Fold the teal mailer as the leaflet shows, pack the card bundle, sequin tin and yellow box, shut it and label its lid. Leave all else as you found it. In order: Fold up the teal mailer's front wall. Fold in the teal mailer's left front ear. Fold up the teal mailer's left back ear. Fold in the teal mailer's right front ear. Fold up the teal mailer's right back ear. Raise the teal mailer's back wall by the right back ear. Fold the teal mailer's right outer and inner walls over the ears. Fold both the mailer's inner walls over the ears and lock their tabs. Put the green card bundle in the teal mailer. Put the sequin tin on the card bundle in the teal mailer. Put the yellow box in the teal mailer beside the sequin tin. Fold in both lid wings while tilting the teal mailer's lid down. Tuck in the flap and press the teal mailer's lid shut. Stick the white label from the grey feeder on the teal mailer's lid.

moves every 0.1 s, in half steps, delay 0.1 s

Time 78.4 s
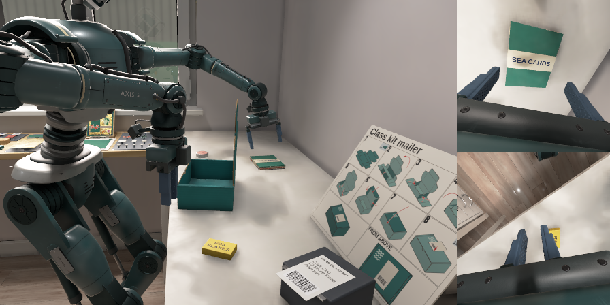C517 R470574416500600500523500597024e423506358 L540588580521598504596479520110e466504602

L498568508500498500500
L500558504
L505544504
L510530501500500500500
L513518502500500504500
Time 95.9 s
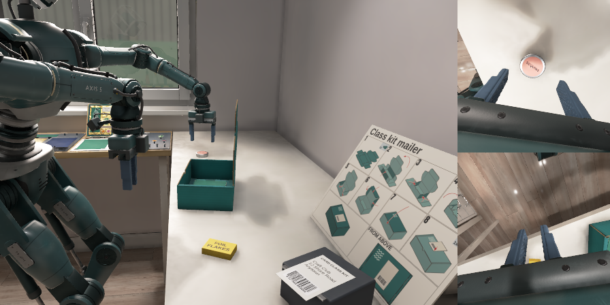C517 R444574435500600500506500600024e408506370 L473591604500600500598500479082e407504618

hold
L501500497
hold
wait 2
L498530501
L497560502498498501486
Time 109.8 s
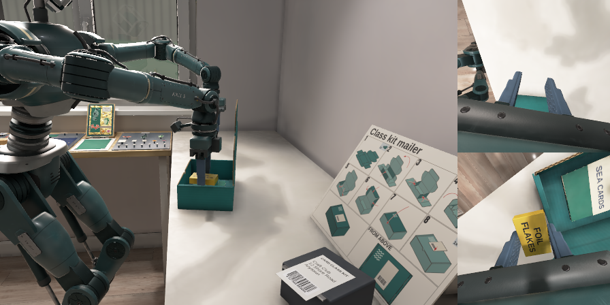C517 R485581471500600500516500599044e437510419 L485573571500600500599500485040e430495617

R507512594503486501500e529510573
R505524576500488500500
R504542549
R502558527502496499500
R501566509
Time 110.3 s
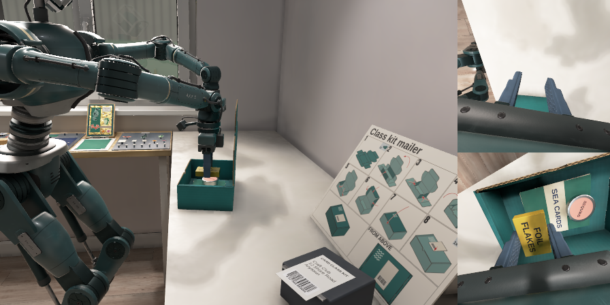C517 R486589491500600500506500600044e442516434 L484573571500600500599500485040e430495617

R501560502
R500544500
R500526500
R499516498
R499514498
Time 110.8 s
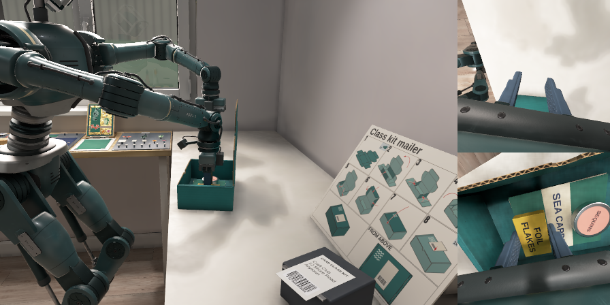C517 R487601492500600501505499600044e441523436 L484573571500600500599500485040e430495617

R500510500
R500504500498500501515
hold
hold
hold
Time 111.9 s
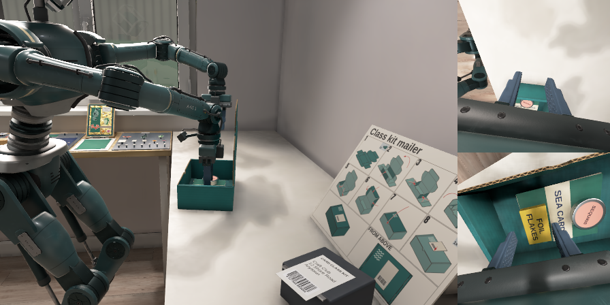C517 R487589491501600501504499600059e442516433 L493566565498598482599500488040e433496614

R507418484504480495500e496458465 L556456453464494505500
R512424477508468490481e491462457 L556458453464494505500
R515428470513456487500 L557456455463494504500
R518432464515446486500 L552462458467494503500
R518434459515442486500 L531478474480496502500
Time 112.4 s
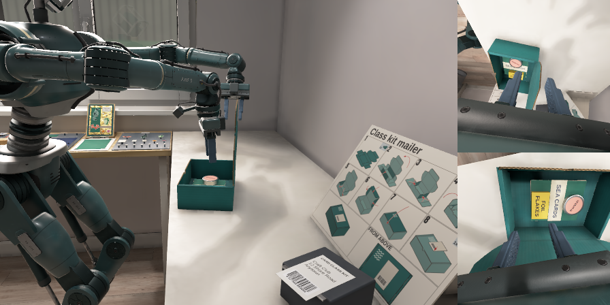C517 R490568484509599512470492595041e438506420 L508555553496586450600501494040e440502604

R518434459516442484500
R518438459516444484500 L501500502
R519444458516444484500
R521458457514446485500e478500467
R520470456514448485500e482504474 L500500500
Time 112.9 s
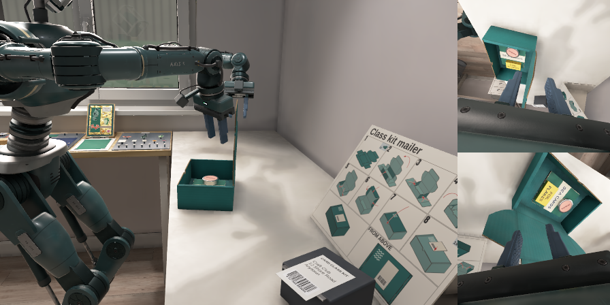C517 R495552473513594532424488564040e430505407 L510554552496585447600501494040e441502603

R521484453513450487500e487510482
R523496452513454487500e490514487
R523504452512456486500
R522512450511456487500
R523514449511458487500
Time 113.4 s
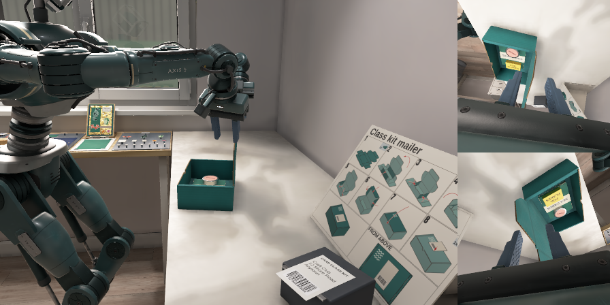C517 R501551459507587548403494525040e428509404 L510554552496585447600501494040e441502603

R521514453512460488500
R513508471508474493500
hold
hold
hold
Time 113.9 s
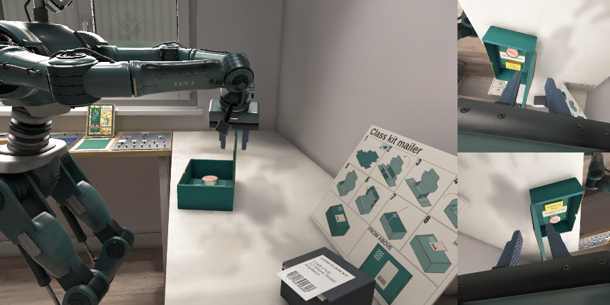C517 R504553453502584554400499506040e430511407 L510554552496585447600501494040e441502603

hold
hold
R501520513 L499520487
R504540526499502498460 L497542472500500500460
R504550530 L498550466
R503544528 L498544469e508512486
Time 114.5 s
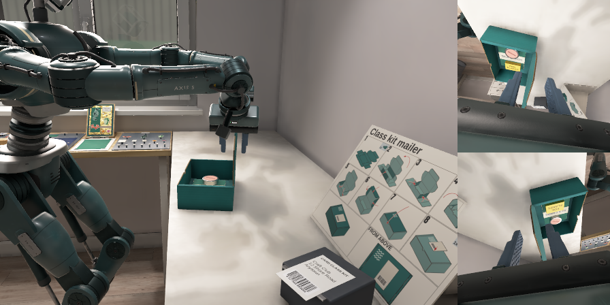C517 R505558456503585553400500507031e431514408 L510560548496585447600501494033e442505601

R501526518 L498526480
hold
R500500500
R497500499500504500500 L498500501499496498500
R485502502498524497500e472494461 L486500499498476497500
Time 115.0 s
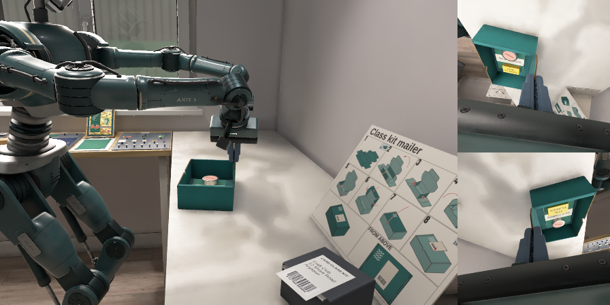C517 R505563459504585553400500507002e431516409 L509564544497585447600501495002e442506601

R473502505499548494500e446494432 L471500498499452494500
R464504510501560490500e440496431 L462502495497440490500
R463506515502564492500e446492444 L462502490495436491500
R468506517503558493500e461486462 L465502488494442494500
R475506517504548495500e475492478 L470502485493452497500
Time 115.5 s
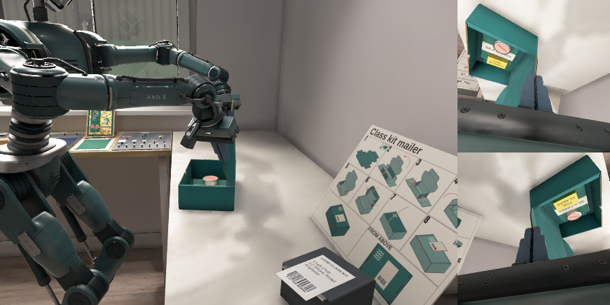C517 R497564461534583545415506553002e417514392 L501565543528583452590493542002e431496616

R477506516504544495500e484510489 L475502485493458497500
R480506517504544495500e491520496 L475504482493458497500e497482499
R483506519504544495500e503520505 L479502480493456497500e502516503
R487504522504544495500 L481504479492456498500e505544504
R487506524504550495500 L483504475490450499500e513548495
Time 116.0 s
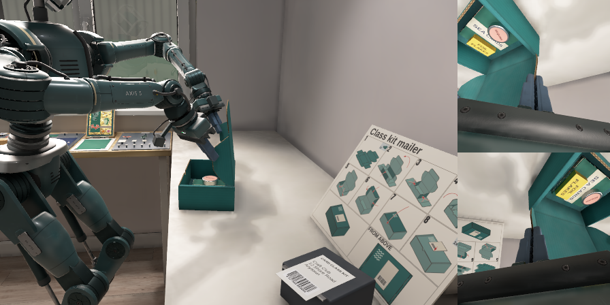C517 R491565466555579529446507584002e415517392 L495566540551579466564491576002e430496617

R485506530506558494500 L483504471489440497500e527542475
R484510533509564488500 L481506467486436492500e538540454
R483514534510564482500 L481510467483438487500
R481520530510554473500 L477516469481444479500
R476528526507542461500 L475524473480454470500e530564440
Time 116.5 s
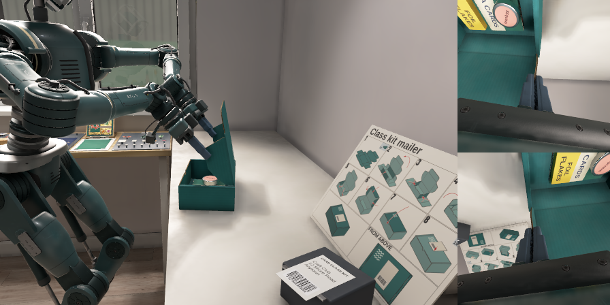C517 R487567473571570500500500600002e423529404 L490568533571571493513497599002e440509605

R472540516503524450500 L471536482483470456500e519572449
R469550507497508444500 L467546492489490446500e504582463
R473548502494498450500 L470546497494502450500e494576474
R483538503494496462500 L478536499495504461500e492558479
R492528502494498474500 L486528497496504470500e489550486
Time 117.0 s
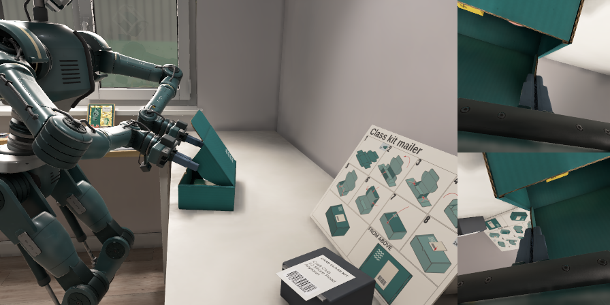C517 R479577476594532491512493599002e418544408 L482579531594533502496504600002e441527594

R494524501494498478500 L491524496496504474500e483554494
R497518502495498484500 L491518496499504482500e483542499
hold
hold
R503502501
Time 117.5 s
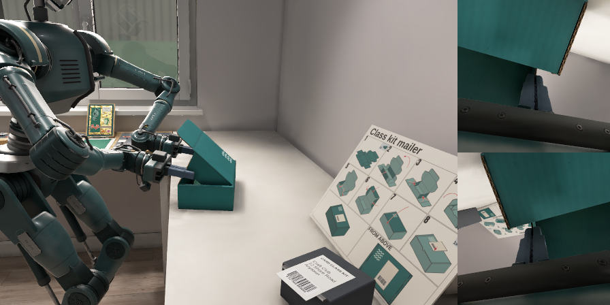C517 R478582476598517491510493599002e417547410 L481583531598518501498505600002e439535594

L499502494499504498518
hold
L499502498
L501500502500500500500
L501500502
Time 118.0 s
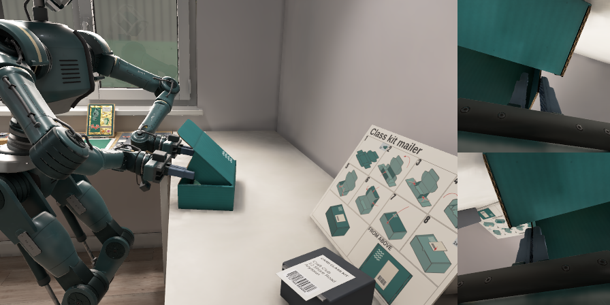C517 R478582476598517492510494599002e417547410 L480583531598517500499505600020e439535594

L492498502
L477496504e486518515
L460494507503502501500e472530528
L446490511504504502500e468528533
L457486530507510512500
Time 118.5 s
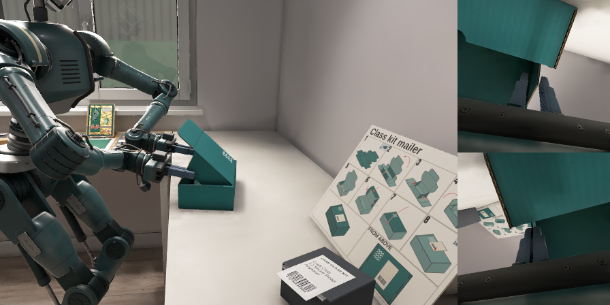C517 R478582476598517492510494599002e417547410 L472582532598519498501504600020e434540599

L483484557514516527500
L509476569521522539500
L522468564525528546500
L527460542525532546500e461374575
L529454518525534541500
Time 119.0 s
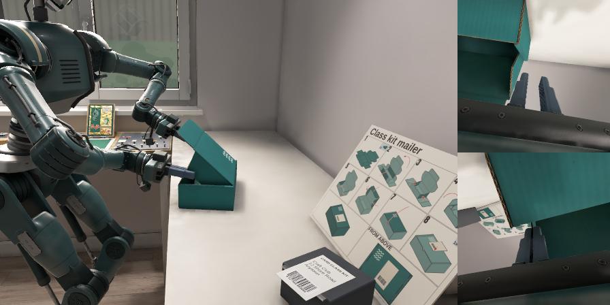C517 R478582476598517491510494599002e417547410 L473574547583554485524490597020e424514623

L529452502523534540540
L527452495522532538540
L526452494521530536540
L528452493523530535540e513434476
L529452494523532535540e519462473
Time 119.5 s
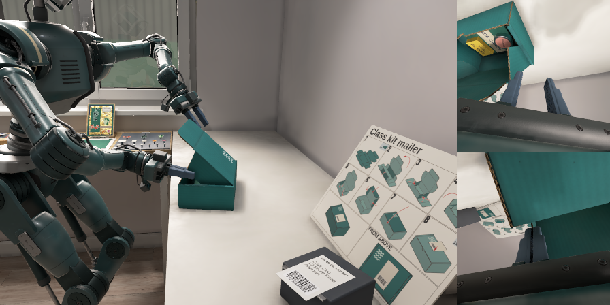C517 R478582476598517492510494599002e417547410 L481560546553582478555487582047e424490623

L526454489521534536540e528474465
L523456480521536536540e541474448
L519460465523538535532
L514472452522538529500
L506482440518538522500
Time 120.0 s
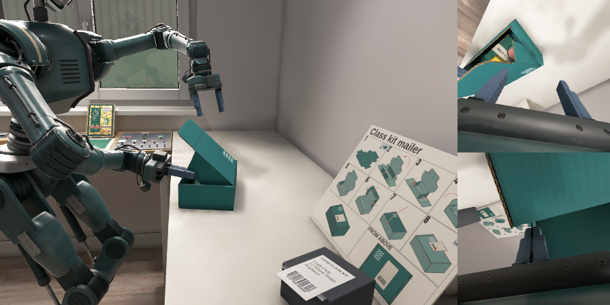C517 R478582476598517491510494599002e417547410 L487548539516597484582495557092e435484607

L500494430514536515500
L495502421512536509500
L493506418511536507500e532500413
L492508416509534507500e528500409
L494508415509534507500
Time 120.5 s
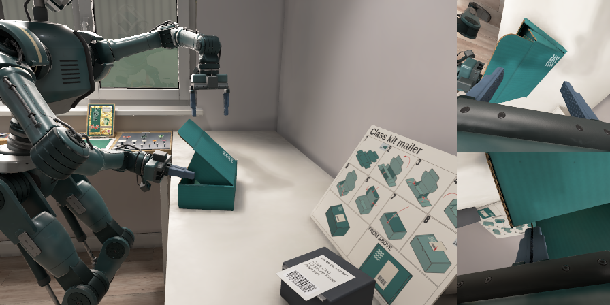C517 R478582476598517491510494599002e417548410 L487548517501600492597501525097e445484583

L494506415509534507500
L493506414509534507500
L490510420509532504500
L483526452507520503500
L477540485e501512490
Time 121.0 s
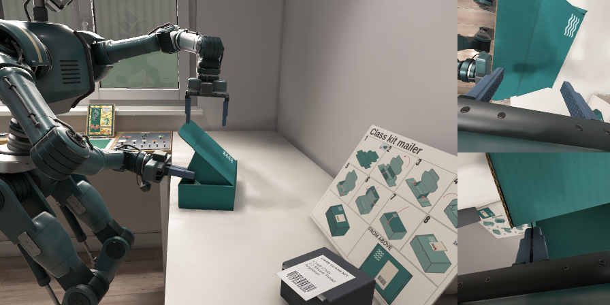C517 R478582476598517491510495599002e417547410 L484551497494600501600506497097e449489560

L476548503499500503500e503514510
L476548503498500504500e504516511
L478552502499500505500
L482554501501500506500
L491556501501500506500
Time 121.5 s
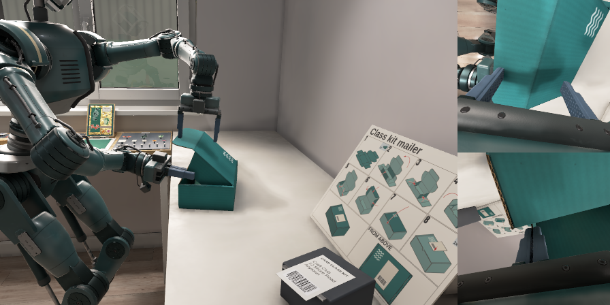C517 R478582476598516491510494599002e417548410 L478564497490599500599510496096e450494561

L503556501500500507500
L516552500500500507500
L523546500501500506500
L526536501501500506500
L524534502501500506485
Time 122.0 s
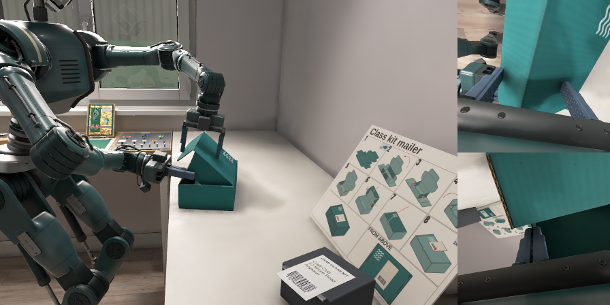C517 R478582476598518491510494599002e417548410 L482574496483599501598517496097e450503555

L520530502499498503500
L511524503500498500500
L504522502500500500500
L507522503
L507520503500498500500
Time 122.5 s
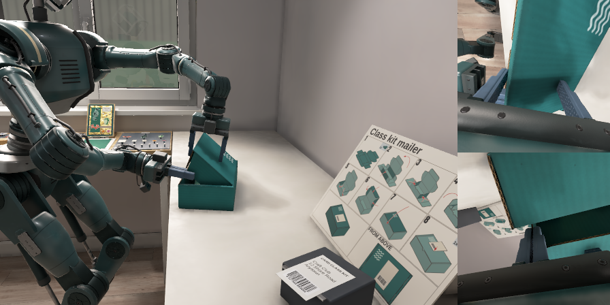C517 R478582476598517491510495599002e417548410 L485576496484599501599516496083e449505553

R501496502500500500518
L502518503
hold
hold
hold
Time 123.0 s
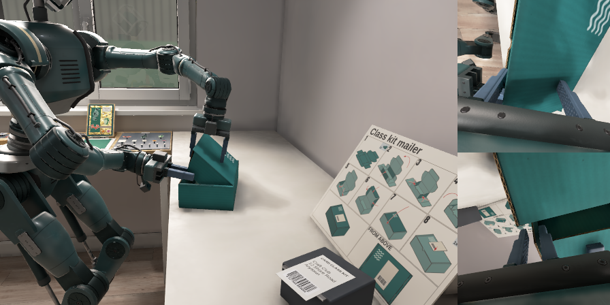C517 R478582475598517490511495599019e417547410 L486577497485599501599515496083e449505553

hold
R499500505
R484498505
R466496506498498501500 L497514499500500500500
R446492504498494501500e493506500 L496526500498500485500e502492520
R438488493499492503500e480496475 L491534501496498474500e505482532
R452486463501492509500e466476446 L491532501498498480500
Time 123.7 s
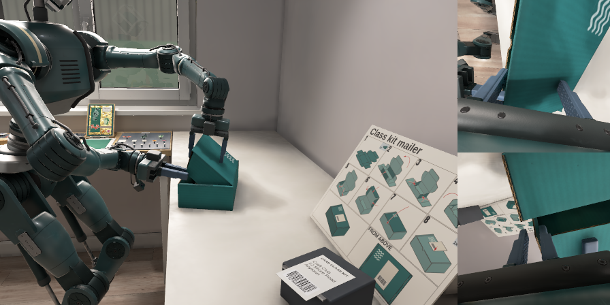C517 R468580475598518493508496600020e414548407 L485579497496600501600504496083e450502557

R476496428500492516500e454450423
R494498408501492518500e444428410
R501498408501492518500e438424418
R502500436503496512500e452448447
R502502468501498506500e477474477
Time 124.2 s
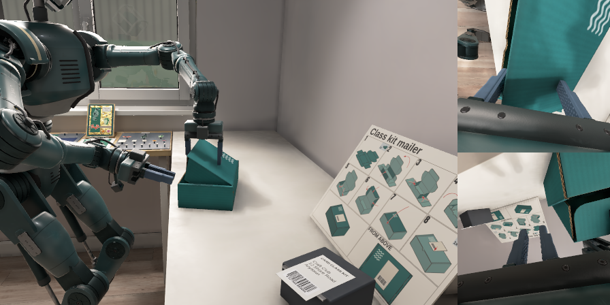C517 R465578455595532500502496600020e401532387 L484580497500600501600500496083e450502558

R503502489
hold
hold
L498522501497498488500
L494534501495500473527
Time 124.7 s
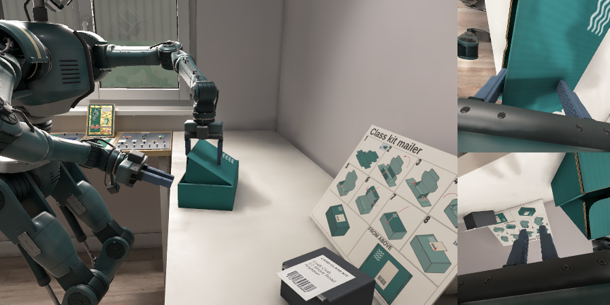C517 R466578453595533500501496600020e400530386 L484581497501600501600499496083e450501559

L486536504495502475500
L482532506496504486500
L485524509499506503500
L485518509502506520500
L489514509504504526500
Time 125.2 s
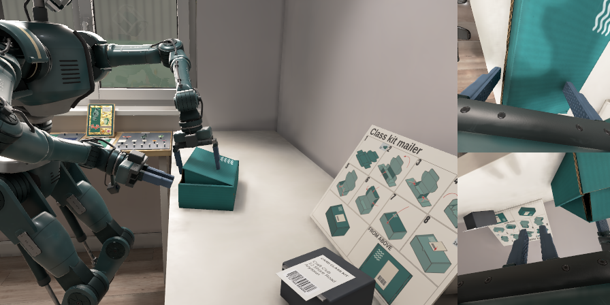C517 R466578453595533500501496600020e400530386 L481587497515599498599485492110e450501562

L492514507505502527500
L496514505503500524500
L498516504502498520500
hold
hold
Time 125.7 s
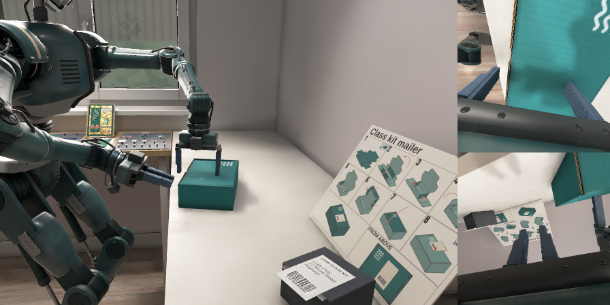C517 R466578453595533500501496600020e400530386 L479589498497600500599503490110e450506560

hold
L499478505e502484503
L495448512e501464513
L489440528
L477456551
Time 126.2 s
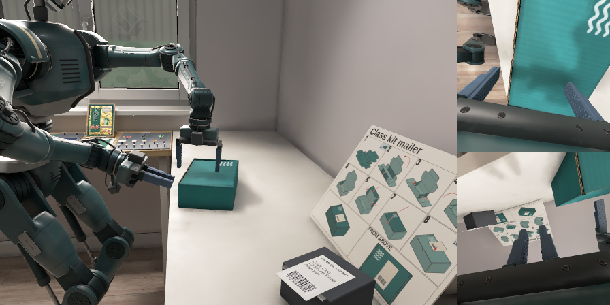C517 R466579453594533500501496600020e400531386 L478581501495600500599505491110e450500564

R500498500 L469472574500500500500
L463488590501500497500e488468593
L458496594e480468596
L457496595
L458496597500500500500
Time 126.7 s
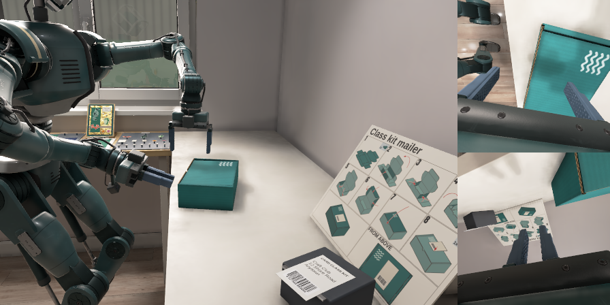C517 R466578453595533500501496600020e400530386 L469577522497600500600503491110e446492589

L458494597
L458494597501500497500e452484591
L459494596e446486585
L459494596502500499500e436496589
L458496597502500499500
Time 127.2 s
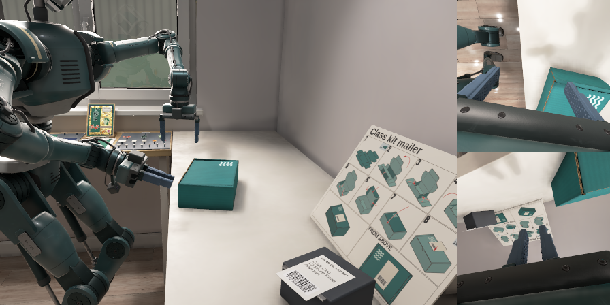C517 R466578453595533500501496600020e400530386 L456575548499600500600501491110e431489614

L459496596e415526592
L463494590501500497500
L477498555
L492500518
L500500500501500502500
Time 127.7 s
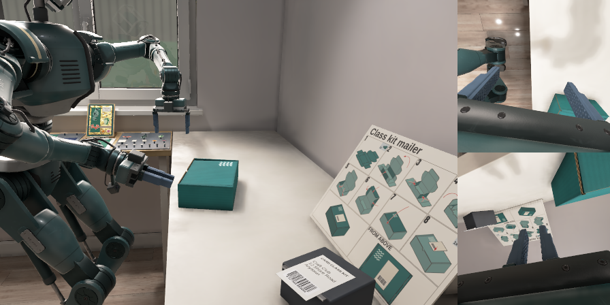C517 R466578453595533500501496600020e400530386 L447574569501600499600499491110e414494631

hold
B501499501
B507496506
B519489515
B532481525
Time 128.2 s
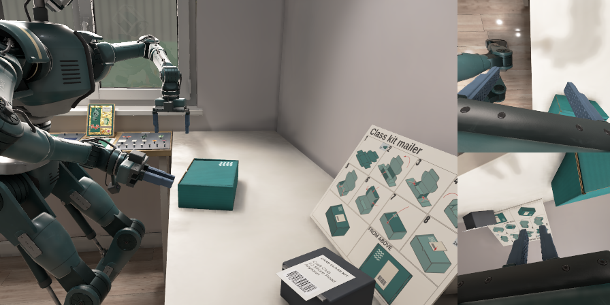C517 R468578453595533501500496600020e406530384 L448574568500600500600500492110e415494630

B542475533
B548473537
B549473538
B545475535
B536479529
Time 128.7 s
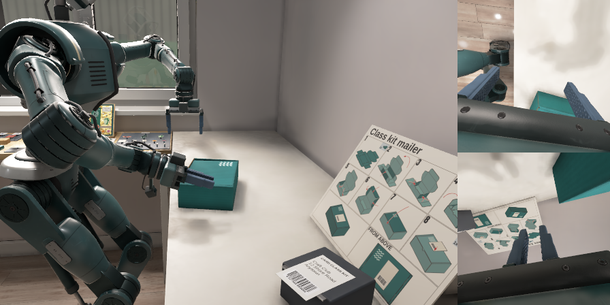C517 R499578454593533514487496599020e447530377 L464574565500600500600500505110e423494622

B524486520
R497498499500500500500 L498500501 B511494509
hold
hold
hold
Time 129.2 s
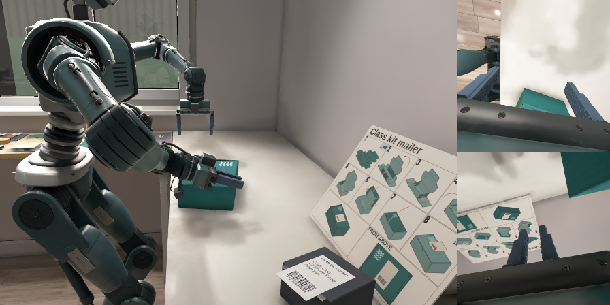C517 R510578455593533518482496598020e458530377 L469574565500600500599500510110e425494620

hold
hold
hold
R502498460483492491510
R505496418464484482500
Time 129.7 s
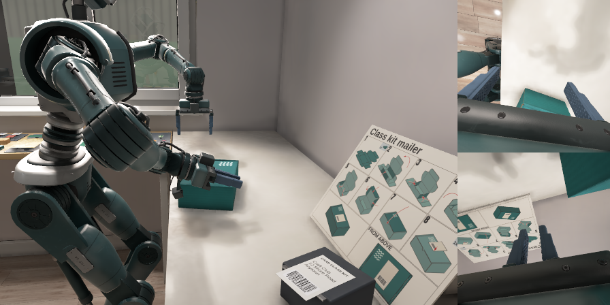C517 R510578452593531519480501598023e455528374 L469574565500600500599500510110e425494620

R504496400457482479500
R503496403459482478500
R504496405459482478500
R504496405460482480500
R504496405460484480500
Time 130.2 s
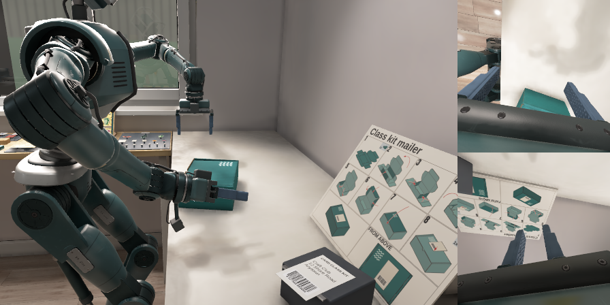C517 R511577425595520525469544584030e436515361 L469574565500600500599500510110e425494620

R504496405459484478500
R504494405459482478500
R505494406460482480500
R505496406459482478500
R504496405459482478500
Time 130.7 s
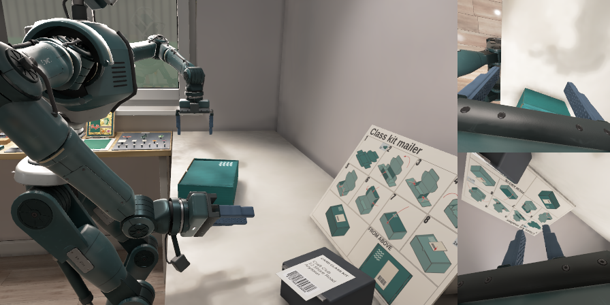C517 R513576399593512534471579554030e424508358 L469574565500600500599500510110e425494620

R503494407459482478500
R505494406459482478500
R505496406458482481500
R503496407458482481500
R504494405459482478500
